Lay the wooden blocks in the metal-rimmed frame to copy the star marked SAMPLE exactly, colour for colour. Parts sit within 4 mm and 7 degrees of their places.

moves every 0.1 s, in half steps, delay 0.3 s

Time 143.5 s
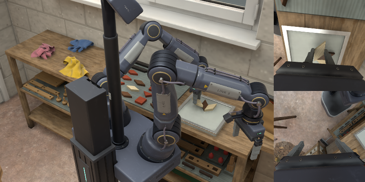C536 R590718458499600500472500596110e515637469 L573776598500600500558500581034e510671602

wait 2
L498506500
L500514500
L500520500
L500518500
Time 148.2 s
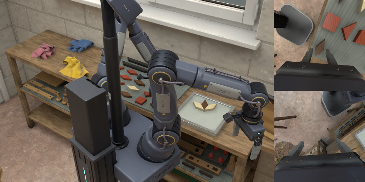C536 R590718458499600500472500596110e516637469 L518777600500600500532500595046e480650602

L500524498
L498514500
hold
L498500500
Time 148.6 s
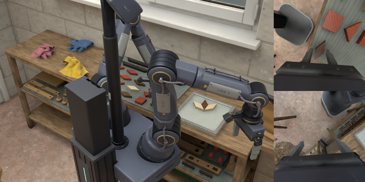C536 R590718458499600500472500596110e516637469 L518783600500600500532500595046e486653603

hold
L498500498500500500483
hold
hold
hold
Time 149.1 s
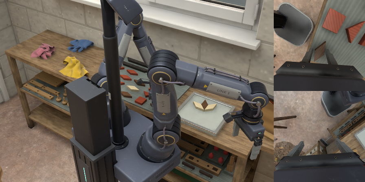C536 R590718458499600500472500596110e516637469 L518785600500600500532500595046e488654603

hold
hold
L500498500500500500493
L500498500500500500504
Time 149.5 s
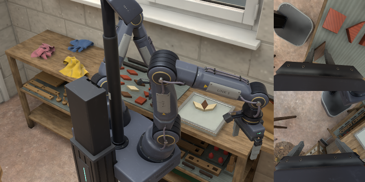C536 R590718458499600500472500596110e516637469 L518785599500600500532500595034e488654603

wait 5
L498496500
L498490500
L504476498500498500500
L516462495500494500500
L544456490500486500500
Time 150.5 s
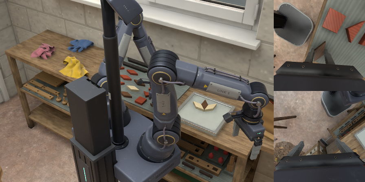C536 R590718458499600500472500596110e516637469 L518784600500600500532500595034e488654603

L575456483500480500500
L603470476500472500500
L623484473500466500500
L631494472500462500500
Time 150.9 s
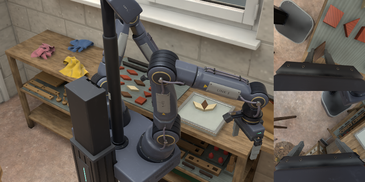C536 R590717458499600500472500596110e516637469 L524777598500600500525500597034e484651601

L633500472500462498500
L613506475500468498500
L591510480500474498500
L559510487500484498500
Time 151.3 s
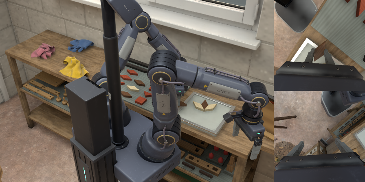C536 R590718458499600500472500596110e515637469 L550774593499600500501500600034e497655596

L528510495500492498500
L508508500
L500504500
hold
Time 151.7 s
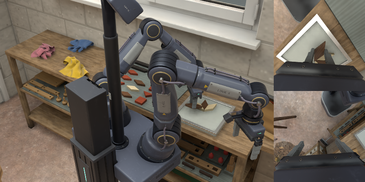C536 R590718458499600500472500596110e515637469 L567776589499600500485500599034e510663591

hold
L500506500
L500514502
L500518502
L500518502
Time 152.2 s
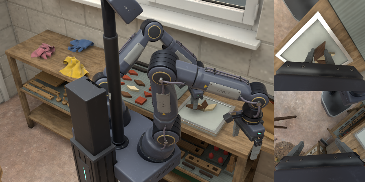C536 R590718458499600500472500596110e515637469 L568777589500600500484500599034e511664591

L500516502
L500512502
L502508502
L502504502
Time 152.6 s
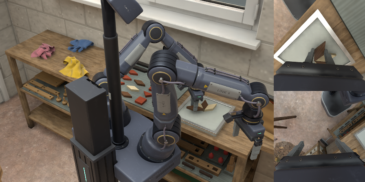C536 R590718458499600500472500596110e515637469 L569780589500600500484500599034e513666591

L500502502
L498500502500500500510
L498500500500500500506
hold
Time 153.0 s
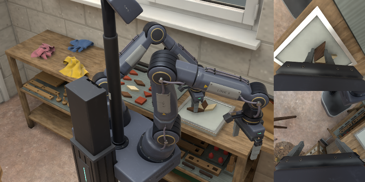C536 R590718458499600500472500596110e515637469 L569783590500600500484500599034e514668591

hold
hold
hold
hold
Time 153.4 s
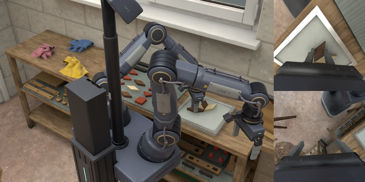C536 R590718458499600500472500596110e515637469 L569783590500600500484500599036e514668591

hold
L498496500
L498490502
L494478506
L487468515500502500506
L472462539500508500500
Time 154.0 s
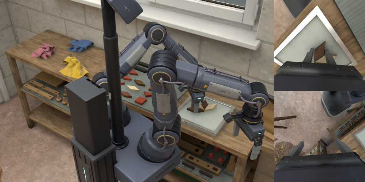C536 R590718458499600500472500596110e515637469 L569783590500600500484500599040e514668591

L457464566500512500500
L442474592500516498500
L431486607500520500500
L423492615500522500500
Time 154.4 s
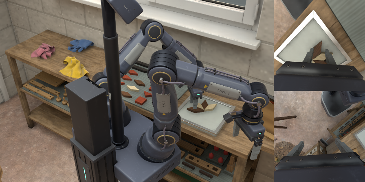C536 R590718458499600500472500596110e515637469 L567777594500600500487500599040e510665593

L423496617500520500500
L423500619500520500500
L425500617500522500500
L423500619502522500500
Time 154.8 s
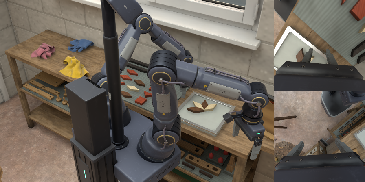C536 R590718458499600500472500596110e516637469 L554773615500600500500500600046e497661605

L427502613502520500500
L438506597500518500500
L448512580500514500500
L466514551500510500500
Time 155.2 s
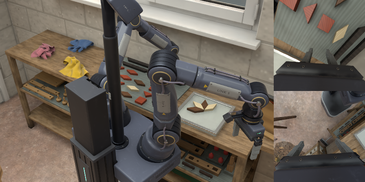C536 R590718458499600500472500596110e516637469 L538774640500600500515500599046e484663617

L481514525
L494508508
L498504502502500500500
hold
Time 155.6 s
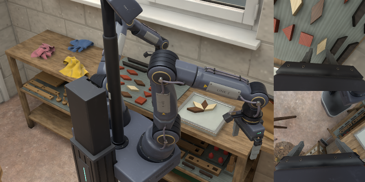C536 R590717458499600500472500596110e515637469 L527776656500600499526501597046e477667624

hold
hold
L498508500
L498520500
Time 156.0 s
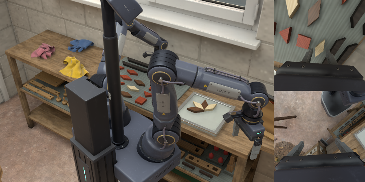C536 R590718458499600500472500596110e515637469 L526777658500600500526500596046e477668625

L500530500
L500530498
L500520500
L498512498
hold
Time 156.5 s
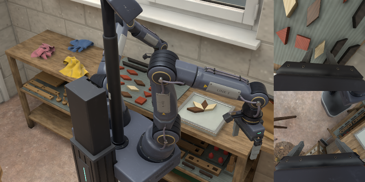C536 R590717458499600500472500596110e515637469 L526781658500600500526500596046e478670626

hold
L500498500
L500498500500500500483
hold
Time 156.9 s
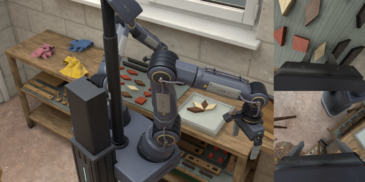C536 R590717458499600500472500596110e515637469 L526785658500600500526500596046e479671627

hold
hold
hold
hold
hold
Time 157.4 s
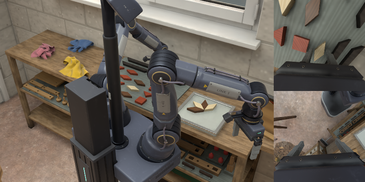C536 R590717458499600500472500596110e515637469 L527784658500600500526500596042e479671627

L498500498500500500493
L498500498500500500504
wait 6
L498496500
L500490498
L502476494500498500500
L509462484500494500500
L520456461500484500500
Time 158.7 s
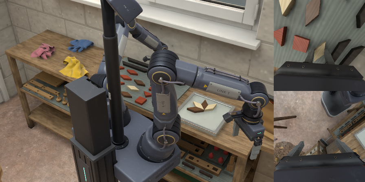C536 R590718458499600500472500596110e515637469 L526784658500600500526500596034e479671627

L535456435500472500500
L548470410500460500500
L559482394500452500500
L563494385500450500500
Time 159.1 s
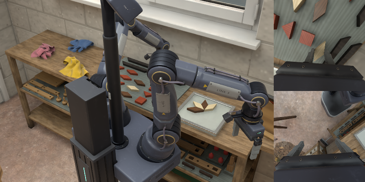C536 R590717458499600500472500596110e515637469 L530777652500600500518500598034e479667623

L563498381500450500500
L561498383500450500500
L563498383498448500500
L565498383498446500500
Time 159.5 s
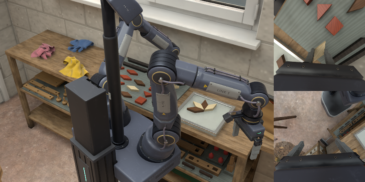C536 R590718458499600500472500596110e515637469 L542774630500600500485500599034e488661612

L563498387500448500500
L563500385500450500500
L561502387500450498500
L552506402500456498500
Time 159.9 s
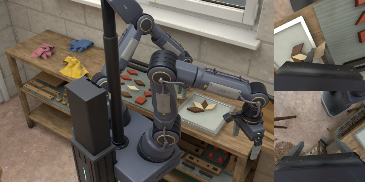C536 R590718458499600500472500596110e515637469 L556774606500600500450500586034e500659598

L541508422500464498500
L524510451498478500500
L513510475498488500500
L504508492
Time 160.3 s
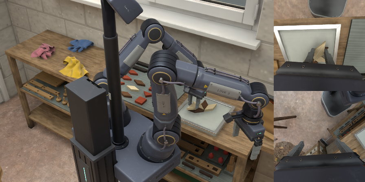C536 R590718458499600500472500596110e515637469 L568775584500600500424500565034e511661581

hold
L496500500
hold
hold
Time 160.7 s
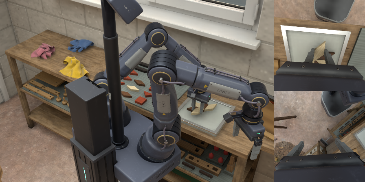C536 R590718458499600500472500596110e515637469 L571777579500600499419500558034e515663576

hold
L500506502502500500500
L500512502
L500518500
L498520502
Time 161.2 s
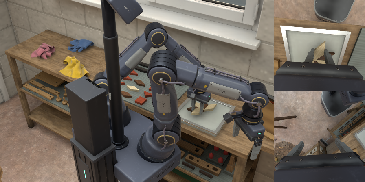C536 R590718458499600500472500596110e515637469 L571777579500600499419500558034e515663577

L498516504
L500510504
L500506504
L498504504
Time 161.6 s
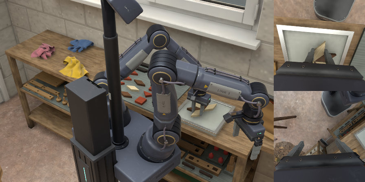C536 R590718458499600500472500596110e516637469 L571781579500600500419500558034e517665576

L498502504
L498502502500500500510
L498500502500500500506
hold
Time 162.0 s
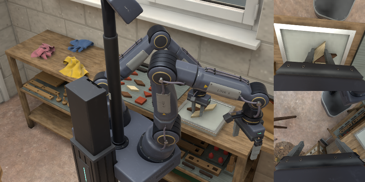C536 R590718458499600500472500596110e515637469 L571783580500600500419500558034e518667577

hold
hold
hold
hold
hold
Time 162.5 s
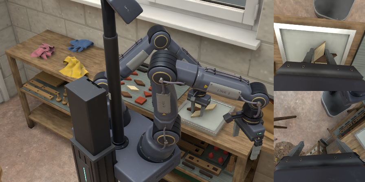C536 R590718458499600500472500596110e516637469 L572783580500600500419500558044e518667577

hold
L498496500
L498490500
L492478502500502498500
L482468507500506498506
L457464520500514500500
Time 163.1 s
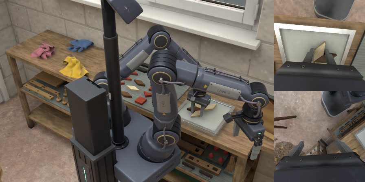C536 R590718458499600500472500596110e515637469 L571783580500600500419500558040e518667577

L432464535500524500500
L406474548500534500500
L387484557500540500500
L379494563500544502500
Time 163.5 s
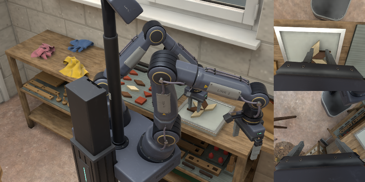C536 R590718458499600500472500596110e515637469 L566776583500600500423500564044e513662579

L379498563500544502500
L379500561500544500500
L375498563500544500500
L375498563500544502500
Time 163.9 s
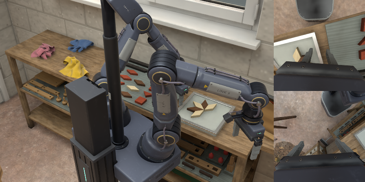C536 R590718458499600500472500596110e516637469 L543773595500600500445500584046e498653589

L377498561500544502500
L377500563500544500500
L377500563500544500500
L379500561502542502500
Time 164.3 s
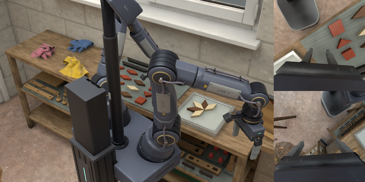C536 R590718458499600500472500596110e516637469 L518773608500600500474500597046e480648599

L381502559502542502500
L398508552500538500500
L418512542500530500500
L449512528502520502500
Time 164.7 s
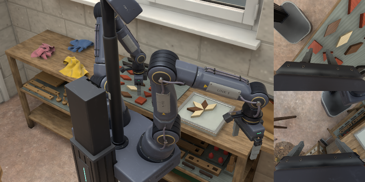C536 R590717458499600500472500596110e516637469 L492774621500600500505500600046e460647604

L471512515502512502500
L490508504
L496504502500500500500
L500502500
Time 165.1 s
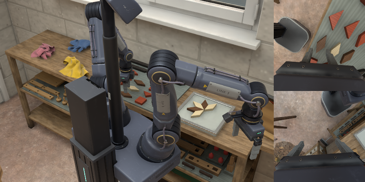C536 R590717458499600500472500596110e516637469 L478776629500600500525500597046e450648606

hold
hold
hold
L500510500
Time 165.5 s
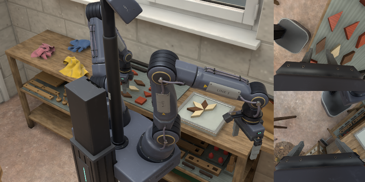C536 R590717458499600500472500596110e516637469 L477777629500600500525500597046e450648607

L502520502
L502528502
L502530502
L500522500
L500512500
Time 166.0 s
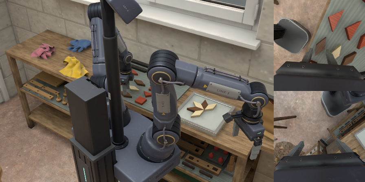C536 R590717458499600500472500596110e516637469 L477780629500600500525500597046e452649609

hold
hold
hold
L498500498500500500483
